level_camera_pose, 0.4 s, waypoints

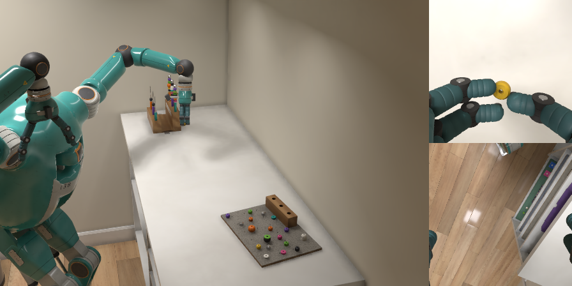R -464 606 1243, -1 100 0, 71 0 70, 126, tips 0 -75 146, 12 74 147, -12 74 147. L -118 817 1896, -1 98 -18, 1 18 98, 5, tips 0 14 129, 12 -12 133, -12 -4 129. Base. Camera 1772, 0 43 90, 100 0 0
R384651561499600500571500570126t500500500i500500500m500500500 L470704724499598482501518598005t500500500i500500500m500500500 B500500500

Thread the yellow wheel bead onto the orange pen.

R384652560499600500571500570126 L470704724499598482501518598000t500497498i500506498 B472535499
